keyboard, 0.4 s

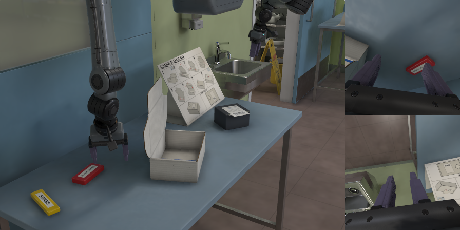R 409 491 2067, -16 98 10, -53 0 -85, 32. L -206 587 1135, -3 94 33, -99 2 -12, 85. Base. Camera 1574, -1 37 93, 100 2 0

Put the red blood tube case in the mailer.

L> a59 w72 i1 e16 j1
